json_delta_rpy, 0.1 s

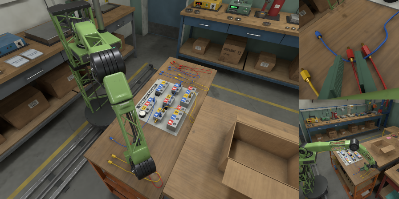R 837 -206 26, -78 21 -59, 25 97 0, 24. Base. Camera 1244 -409 883, -51 45 -73, 66 75 0

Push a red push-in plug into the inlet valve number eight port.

{"arm": {"position": {"x": -5.3, "y": 2.1, "z": -3.6}, "rotation": {"roll": -0.3, "pitch": -1.1, "yaw": 1.5}}}
